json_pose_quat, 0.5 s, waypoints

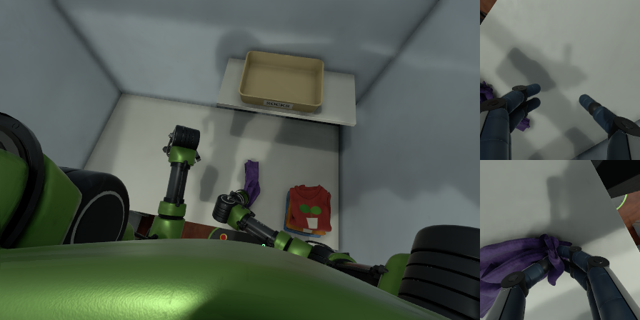R 270 48 19, 0 0 -100, -85 53 0, 0, tips 0 -10 145, 12 4 147, -12 4 147. L 422 283 172, 0 0 -100, 74 67 0, 56, tips 0 37 146, 12 -36 147, -12 -36 147. Base. Camera 89 12 967, 39 7 -92, 19 -98 0
{"right": {"position": [0.270, 0.048, 0.019], "rotation": [0.000, 0.483, -0.876, 0.001], "gripper": 0.000, "thumb": [0.000, -0.010, 0.145], "index": [0.012, 0.004, 0.147], "middle": [-0.012, 0.004, 0.147]}, "left": {"position": [0.422, 0.283, 0.172], "rotation": [0.000, -0.406, -0.914, -0.001], "gripper": 0.056, "thumb": [0.000, 0.037, 0.146], "index": [0.012, -0.036, 0.147], "middle": [-0.012, -0.036, 0.147]}, "base": [0.000, 0.000, 0.000]}

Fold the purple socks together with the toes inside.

{"right": {"position": [0.283, 0.039, 0.053], "rotation": [0.048, 0.518, -0.850, -0.076], "gripper": 0.001, "thumb": [0.000, 0.018, 0.128], "index": [0.012, -0.018, 0.134], "middle": [-0.012, -0.019, 0.133]}, "left": {"thumb": [0.000, 0.038, 0.146]}}
